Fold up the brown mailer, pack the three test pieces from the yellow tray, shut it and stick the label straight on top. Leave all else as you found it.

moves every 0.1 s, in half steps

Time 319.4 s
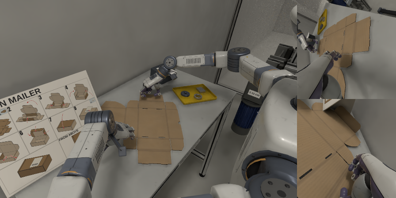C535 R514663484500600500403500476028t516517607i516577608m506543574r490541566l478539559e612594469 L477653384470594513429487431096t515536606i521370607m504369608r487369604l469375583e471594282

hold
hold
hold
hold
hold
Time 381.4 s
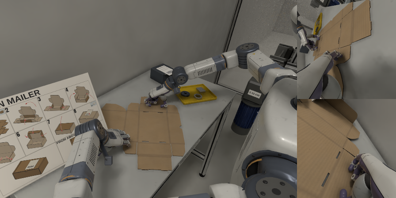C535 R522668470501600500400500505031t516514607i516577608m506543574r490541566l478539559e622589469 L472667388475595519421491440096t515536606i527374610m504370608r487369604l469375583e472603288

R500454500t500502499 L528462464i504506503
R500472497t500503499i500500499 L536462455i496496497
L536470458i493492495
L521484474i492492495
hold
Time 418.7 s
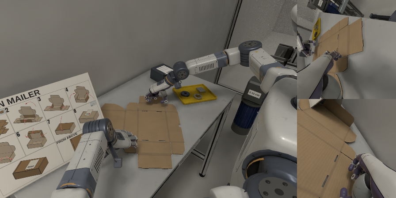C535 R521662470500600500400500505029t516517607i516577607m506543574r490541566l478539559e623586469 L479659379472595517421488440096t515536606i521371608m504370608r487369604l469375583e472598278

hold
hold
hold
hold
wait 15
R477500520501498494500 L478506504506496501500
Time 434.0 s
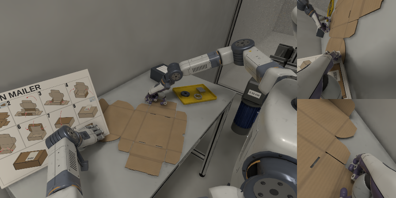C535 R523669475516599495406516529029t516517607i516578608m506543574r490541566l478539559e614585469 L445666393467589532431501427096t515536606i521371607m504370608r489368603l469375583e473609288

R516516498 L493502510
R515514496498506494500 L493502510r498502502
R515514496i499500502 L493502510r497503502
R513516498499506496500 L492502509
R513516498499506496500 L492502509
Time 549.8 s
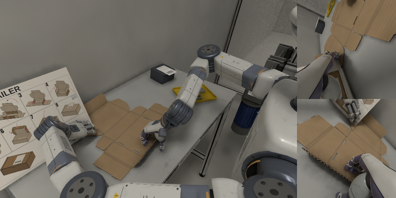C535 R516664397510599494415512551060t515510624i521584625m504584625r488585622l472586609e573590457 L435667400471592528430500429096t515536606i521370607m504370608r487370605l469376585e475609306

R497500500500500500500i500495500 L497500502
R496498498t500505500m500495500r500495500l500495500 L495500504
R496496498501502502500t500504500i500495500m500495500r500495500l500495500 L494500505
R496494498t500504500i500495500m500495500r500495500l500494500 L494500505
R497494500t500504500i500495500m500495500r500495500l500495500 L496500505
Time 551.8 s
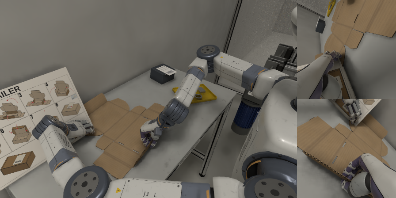C535 R513664398511599494415513552000t516541622i522555625m504557624r487555621l472556609e572590456 L433667402471591529430500429096t516537606i521370607m504370608r489368604l469376585e476609310

R498504501498500497500t504529484i498477489m501488494r501493497l500498500
Rr501493497
Rt504529484l500497500 Lr494503502
Rt504530484i498477489m500489495
hold
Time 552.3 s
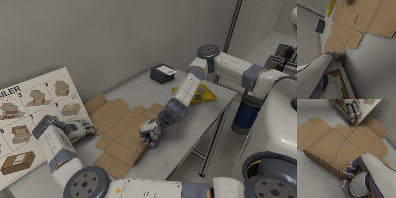C535 R512664398512599493415514551000t516541622i521555625m505555624r488554621l472553609e572590456 L433668402471591529430500429096t515537606i521370607m504370608r488369604l469376585e476609310

hold
Lt495499501
hold
R502506499500502497500 Lr494503503
hold
Lr494504503
R503506500499500498500 Lt494499501
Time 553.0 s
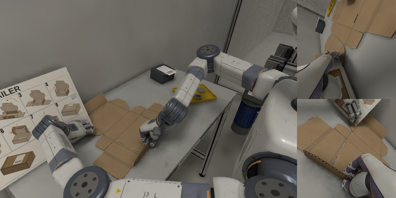C535 R512664398512599493416513552000t516541622i521554625m505555624r488554621l472553609e571590456 L433667402471591529430500429096t516536606i521370607m504370608r488368604l469376585e476609310

hold
Lt494499500
R504506499t503529484i498477488m500489494r501493497
R509506496
R512506493 Lt493499500
R516506491 Lr494505503
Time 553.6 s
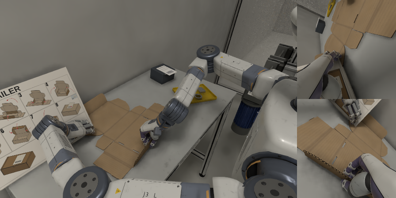C535 R512664398511599494415513552000t516541622i521555625m503556624r488554621l472553609e572590456 L433667402471591529429500429096t516537606i521370607m504370608r488368604l469376585e476609310

R520506490
R522506489
R520506490
Rt503528485i498475487m501487493r501492496 Lr492506504
Rt505532481i498477489m501489495r501495498 Lr491507504
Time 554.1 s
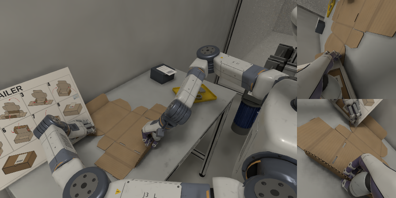C535 R514664397510599494415512552000t516542622i521556625m503557625r488555621l472553609e572591456 L434667402471591529429500429096t516536606i521370607m504370608r490367603l469376585e475609309

hold
Lr490508505
Lt492499501
Lr490508506
R517506492 Lt491499500r489509506
R520506490t504530482i498475488 Lt490499500r489509506
R522508489
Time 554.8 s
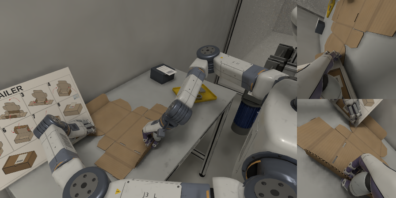C535 R515664396510599494415512552000t516544621i521557626m503558625r488556622l472553609e572591456 L434667402471591529429500430096t517536606i521370607m504370608r490368603l469376585e475609309

R523508488 Lt489499500r488510507
R526508488
R526508488e499500498 Lr487511507
Re499498498 Lt488499499
Lt487500499r486512508
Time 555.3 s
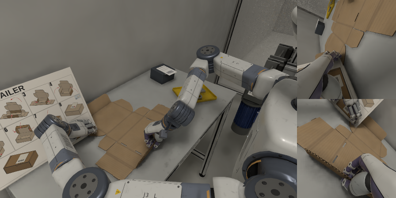C535 R516664395509599495415511552000t517544621i522559626m503559626r488557622l472553609e572590456 L435667402472591529428500430096t518536607i521370607m504370608r490367603l469376585e475609309

Lr486513508
Lt486500499r486514508
Lt486500498r485514508
R517508492 Lr485515508
R512508496
R509508498 Lt486501499
R504508499 Lr485516509
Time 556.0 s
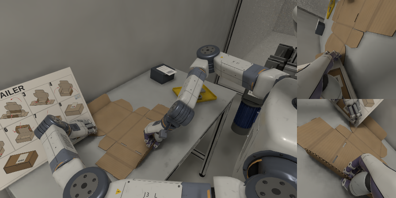C535 R516664396510599494415511552000t517544621i522558626m503559625r488557622l472553609e572590456 L435667402472591530428500431096t517536606i521370607m504370608r488367603l469376585e476609309

R501508502 Lt487501498
R498508501 Lt488501498
R494508502 L479502498t490501498r487516509
R494508502 L482496493
R492508503t504530481i497476488 L486492491t495500499
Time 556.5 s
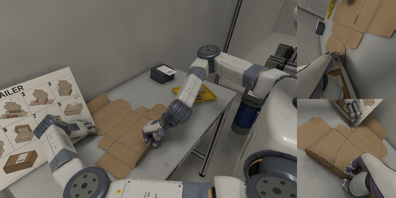C535 R515664397511599494415513552000t516543622i522556626m503556625r488555622l472553609e572590456 L435666401471591530428500431096t512537606i521370607m504370608r484370605l469376585e475608308

R490508503 L490490490t496500499
R489506506t505532480i497478489m501491495r500495498 L494490489t499500499r491513506
R489506506 L498490487t503500500r494509503
R491506504i497479490m501492496r500496498l501498499 L499488486t505500501r496505502
R492506503 L502488489t505500501r499501500
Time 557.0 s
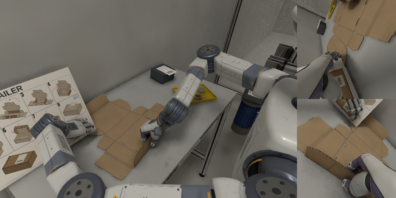C535 R513664398512599493415514551000t516543621i523555625m503555624r487555622l472553609e572590456 L435663398471591529429500429096t511537606i521370607m504370608r477381611l467376585e474607304

L501490492t504500500r506493497
Lr507491496
Lr506491495
Lr505494496
hold
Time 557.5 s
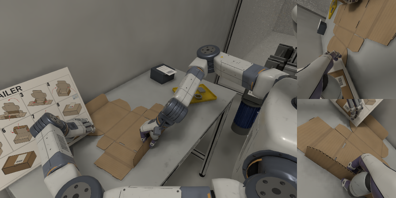C535 R512664398512599493415514551000t516543621i522555625m504555624r487555621l472553609e572590456 L435661397471591528430500429096t515537606i521370607m504370608r485371606l469376585e473606302

hold
hold
R495506506500504500500
R492506509500506500500
R487506512502508499500
R487506512502510499500
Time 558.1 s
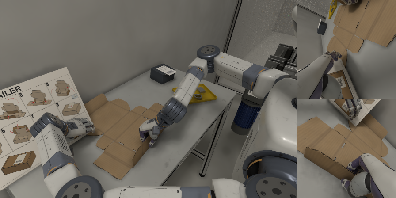C535 R511664399512599493416514553000t516542622i522554625m504555624r487555621l473554609e572590456 L435661397471591528430500429096t515537606i521370607m504370608r487370605l469376585e473606302

R485506514500510500500t505532481i497482491m501494497
R484506515500510500500
R480506517500510500500e496498498
R480506517t505534480i495485493m500495498e493494498
R482504516501506502500i495486493m500496498e495496496 Le499502496
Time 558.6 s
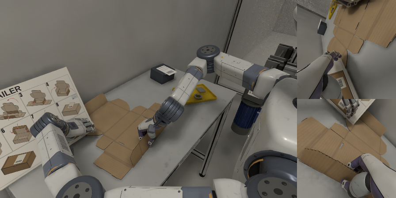C535 R510664400512599491419515557000t516540622i524551624m504553624r487554621l473556610e571590456 L435661397471591528430500429096t515537606i521370607m504370608r487370605l469376585e473606302

Rt504534481i495483491m500493496r501495498l500495499
hold
Rm501493496
Rl501494498
Rt506535480
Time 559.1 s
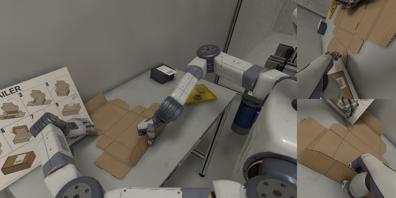C535 R509664401512599491420516557000t515539622i522550624m504552623r488554621l472557610e571590456 L435661397471591528430500429096t515537606i521370607m504370608r487370605l469376585e473606302

hold
Rm500494497
hold
hold
Rl502494498
Rr500496498
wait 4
R484504512503506500500
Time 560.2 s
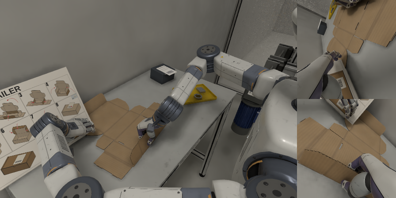C535 R509664401512599491420515557000t515539622i522550624m504552624r487554621l472557610e571590456 L435661397471591528430500429096t515537606i521370607m504370608r487370605l469376585e473606302

R481504514503508500500
R478504517504510502500
R476504518502510503500t506536480m500494496r501495498l501495498
R474504519
R476504521503508500500
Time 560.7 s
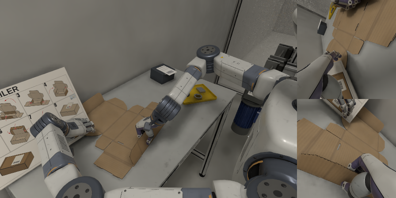C535 R508664402512599490422516561000t513536623i522547623m504551623r487553621l472558610e571590456 L435661397471591528430500429096t515537606i521370607m504370608r487370605l469376585e473606302

Rm501495497
R482504513504506502500
hold
hold
R487506510l501494498
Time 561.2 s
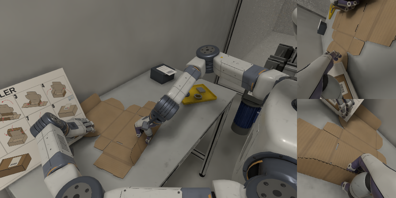C535 R507664403512599490423516562000t512536623i521546622m504551623r487554621l472558610e570590455 L435661397471591528430500429096t515537606i521370607m504370608r487370605l469376585e473606302

hold
hold
hold
hold
hold
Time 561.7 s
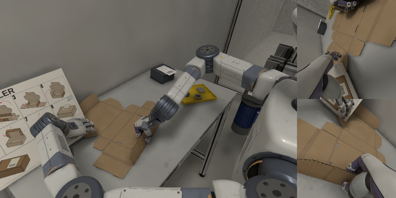C535 R506664403512599491423515562000t512536623i521546622m504551622r487554621l472558610e570590455 L435661397471591528430500429096t515537606i521370607m504370608r487370605l469376585e473606302

hold
hold
hold
hold
hold
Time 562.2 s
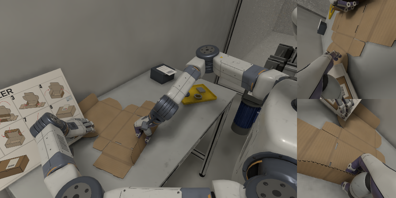C535 R506664404512599491423515562000t512536623i521546622m504551622r487554621l472558610e570590455 L435661397471591528430500429096t515537606i521370607m504370608r487370605l469376585e473606302

hold
hold
Rl500495499
hold
hold
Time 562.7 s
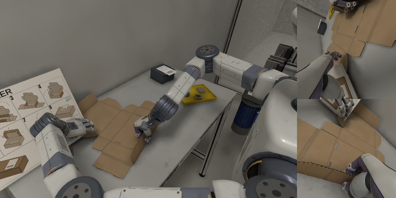C535 R506664404512599491423515562000t512536623i521546622m504551622r487554621l472558610e570590455 L435661397471591528430500429096t515537606i521370607m504370608r487370605l469376585e473606302

Rl501494498
L501502504502498499500t500492507i500513510m500512509r500512510l502511511
L504500509502496496500t500487510m500512510
Rl500495499 L507500512502494496500i500513510m500512510r500512509l502511510
L508498514502494496500t500492506i500512508m500511508r500512508l501511508
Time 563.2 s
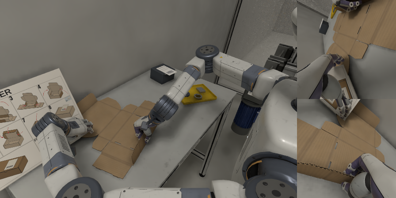C535 R506664404512599491423515562000t512536623i521546622m504551622r487554621l472558610e570590455 L437661399472592529432502427096t515525615i521384618m504383619r487382615l472391599e473607301

L510500513502494496500t500495503i500512507m500512507r500512507l500515509
L507500512502494496500t500496502i500514506m500513505r500512505
Ri498489494 L507500512502492496500t500496502i500514503m500513502r500512502l500508504
L508498514502492496500t500494503m500511500r500511501
Rt509539479 L510498513502494496500t500492504i500505500m500511500r500506500l500502501
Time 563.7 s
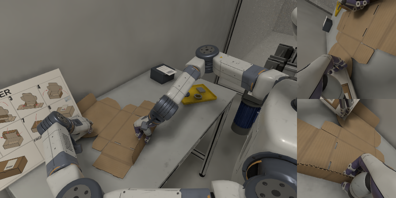C535 R506664404512599492423515562000t512536623i521546622m504551622r487554621l472558610e570590455 L439660401473592529437505423096t515517621i521404625m504402625r487402622l472405607e473607301

L510498513502494496500t500492504i500504500m500506500r500506500
L510500513502494496500t500490503i500504500m500504500r500505500
Rr501494497 L508500514504492495500t500490502m500501500
L508500514504494495500t500492501
L508500514502494496500t500494500
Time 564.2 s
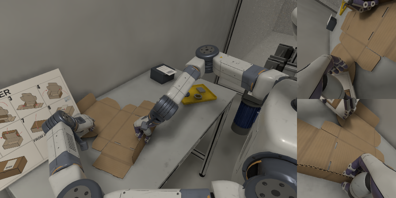C535 R506664404512599492423514562000t512536623i521546622m504551622r488554621l472557610e570590455 L442659404475592529441510420080t515503625i521408625m504407625r487407621l472406607e473607301

Rr501495498 L510500513502494496500t500495500
L510498513501492494500t500495500i500503500m500502500
L510498513501492494500t500499500i500501500m500501500
L508498514502494496500i500499500m500500501e498492501
L508500514502494496500m500499500
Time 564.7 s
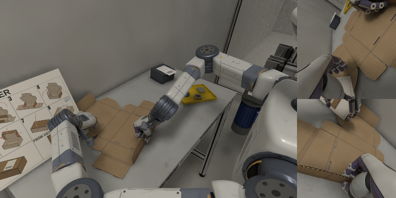C535 R506664404512599492423514562000t512536623i521546622m504551622r488554621l472557610e570590455 L445658407477593529447513416075t515499624i521408625m504408625r487407622l472406607e473607301

L508498514502494496500
L510500513502494496500
L508500514502492496500
L507500512504492495500
L510498513504494495500
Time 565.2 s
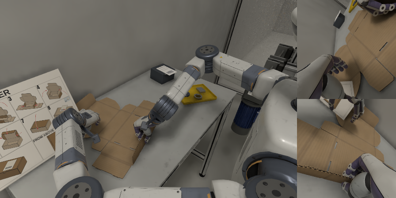C535 R506664404512599492423514562000t512536623i521546622m504551622r488555621l472557610e570590455 L448658410478593530453517414076t515499624i521408625m504408625r487407622l472406607e473606302

L504502512502496496500
L496510511
Rt510539479r500495498 L487516512500498500500
L485518514
L485516514
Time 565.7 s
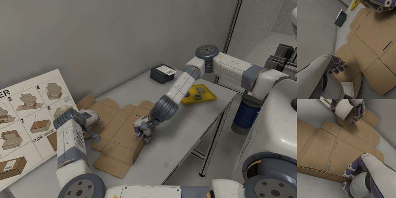C535 R506664404512599492423514562000t512536623i521546622m504551622r488555621l472557610e570590455 L446660413479593530454518413076t515499624i521408625m504408625r487407622l472406607e474608304

L486518511
L487518510
L490516507
L492512506
L494512505
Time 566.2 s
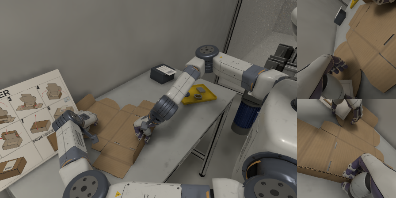C535 R505664404512599492423514562000t512536623i521545622m504551622r487555621l472557610e570590455 L444663415479593530454518413076t515499624i521408625m504408625r487407622l472406607e475610308

L495512504
Ri499490495 L497512502
hold
Ri499489494
Ri501488493 Lt500499500
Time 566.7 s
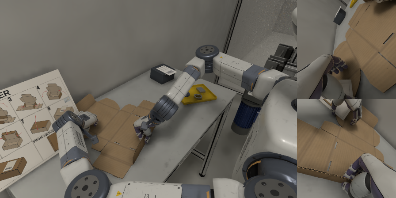C535 R506664404512599492423514562000t512536623i520546622m504551622r487555621l472557610e570590455 L444664415478593530454517413076t515499624i521408625m504408625r487407622l472406607e476611309

hold
Ri499491495
hold
hold
Rt510540478i502488493l500496499 L497508502
hold
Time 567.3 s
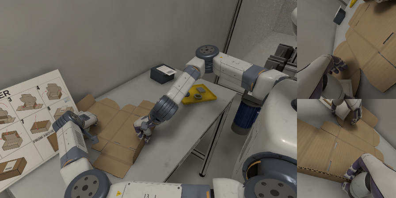C535 R506664404512599492423514562000t512536623i518546622m504551622r487555621l471557610e570590455 L444664415478593530454517413076t515499624i521408625m504408625r487407622l472406607e476611309

Lt501499500
Ri500489494
hold
Ri500490495
Ri499492496m500495498
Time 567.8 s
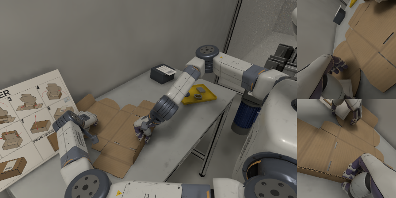C535 R506664404512599492423514562000t512536623i519546622m504551622r487555621l472557610e570590455 L444664415478593530454517413076t515499624i521408625m504408625r487407622l472406607e476611309

Ri499491495
hold
Ri497494497
Rt510540478i496497498 Lt500488500i500511500m500511500r500511500l500510502
Ri496495497 L497508500503498498500t500487500i500512500m500512500r500512500l500511502
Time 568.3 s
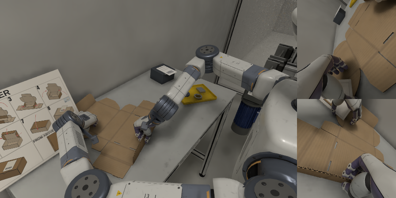C535 R506664404512599492423514562000t512536623i521546622m504551623r487555621l471557610e570590455 L444664415478593530454517413066t514495624i521414625m504413625r487413622l472412609e476611309

Ri498491495 L498506501505496496500t500487500i500512500m500512500r500512500l500512501
Ri499490495l500495499 L500506503506496495500t501500500i500512500m500512500r500512500l500511500
Rt511539478 L501506504505496496500i500512500m500512500r500512500l500511500
Ri500489494 L501506504505496496500i500512500m500512500r500512500l500511500
L500508503505496496500t502490500i500501499m500498499r500503500l500502500
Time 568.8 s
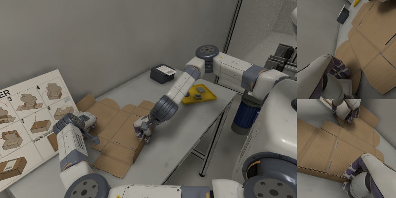C535 R506664404512599492423514562000t512536623i520546622m504551623r487555621l471557610e570590455 L444664415479592532458522412047t513495624i521432625m504432625r487432622l472429610e476612307

L498508501504496495500r500499500
Ri499491495 L498508501504494495500t502484500i500500499m500498500r500501500l500501500
L500508503506494495500t502487500i500502500l500500499
Ri498493496 L500508503508492494500
Ri497495498m501494497 L500508503508492494500t503488500i500501500l499501500
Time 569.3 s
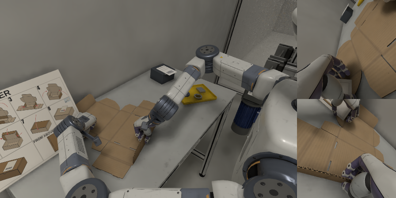C535 R506664404512599492423514562000t512536623i521546622m504551623r487555621l471557610e570590455 L444664415480592534463525410045t511490624i521432625m504429625r487433622l473425609e476613305

Ri497494497 L498508504510492493500t504486500i500502500m500502500r500501500
Ri499490495 L498510504511490494500t504485500i500503500l499502501
L498510504512488493500t505483499i500503500m500502500r500501500l499502500e501510484
L497512502511488492500t505481498i500503499m500502499l498502500
Ri497494497 L497512502511490492500t506480498i500503499m500503499l498502500
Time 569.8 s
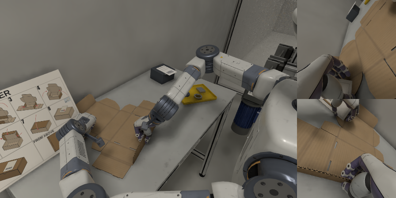C535 R506664404512599492423514562000t512536623i524545622m505551623r487555621l472556610e570590455 L445663415480590538471531410040t509489624i521436624m504432624r487433622l475421608e475613302

Ri496496498 L497512502510492493500t507479498i500504499r500503500
Ri497495497 Lt507478498m500502500r500503499
Ri498492496l500495499 Lt508477498i500503500m500502500l498504501
R495504504500500500500i499491495 L495504504500500500500t508476497i500503500m500502500r500504499
Lt508474496i500503499m500503499l497504501
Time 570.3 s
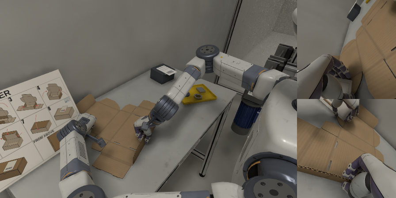C535 R506664404512599492422514561000t512536623i522546622m505551623r487555621l472556611e570590455 L444663414478590537471531409034t510487624i521441624m504434624r488432622l475418608e475613301

Lt507473496i500504499m500504499r500504499
Ri497494497l501496499 Lt506472495i500504499m500505499r500504499l498504501
Lt506471495
Lt506469494i500503499m500506498
R497504502i498491495 L498506504506496495500t506468493r500505498l498504501
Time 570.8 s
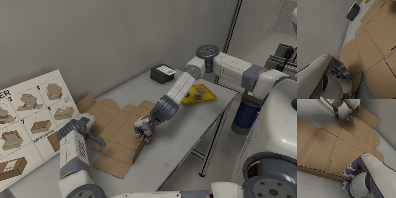C535 R506664404512599492422514561000t512536623i521546622m505551623r487555621l472556611e570590455 L444663414478590537471531409031t509487624i521446622m504435625r488432622l475418609e475613301

R498506501497506500500 L498512507513490490500t506467493i499503499m500507498
R500508500494506499500m500494496l501495498 L498516507520484487500t506466492l498504501
Ri497493496 L498516507525480486500t507464492i500503499l498504501
Rm500493496 L495516506523480488500t511462491m500507497r500505498l497504501
L494516505519486488500t513461491i500502499r500506498l497505501
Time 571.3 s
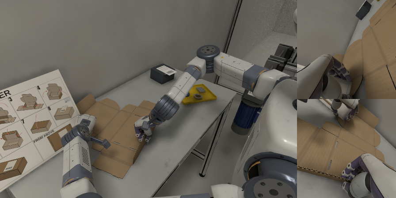C535 R506664403512599491422515561000t513537623i523547622m504553623r487555621l472556610e570590455 L445663415478587544484541410029t502487623i521450621m504436625r488428623l477412608e475615298

Lt514459490i500503499m500509497l496506502
Ri497491495 L492516506t515459490r500507498
Lr500507498l495507502
Lt515462492i500499501m500509497r500507498l495507502
Ri499489494 Lt515466493i500497501m500508497r499506498
Lt515469495i500496502r499506498
